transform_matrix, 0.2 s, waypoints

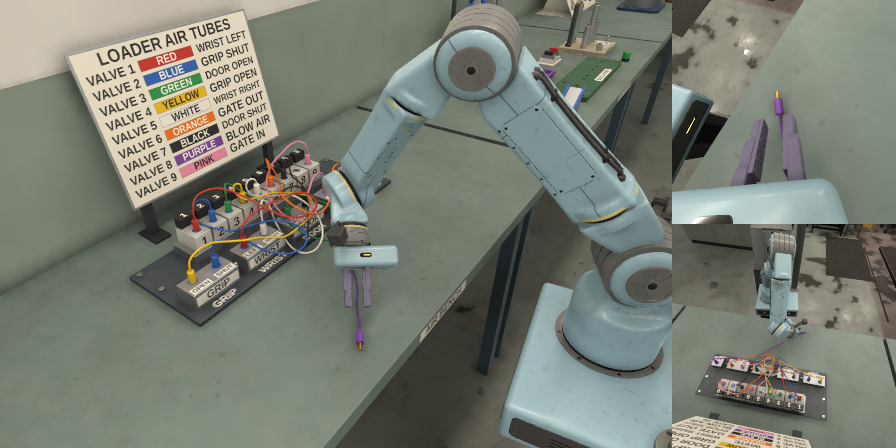R 446 206 904, -39 69 -61, 87 49 0, 19. Base. Camera 160 735 1472, 42 -71 -57, -87 -49 -3
matrix: -0.296 0.873 -0.387 0.446 0.537 0.487 0.688 0.206 0.790 -0.004 -0.613 0.904; gripper: 0.019
base: 0.000 0.000 0.000

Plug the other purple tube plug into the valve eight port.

matrix: -0.297 0.873 -0.387 0.438 0.538 0.488 0.688 0.217 0.789 -0.004 -0.614 0.893
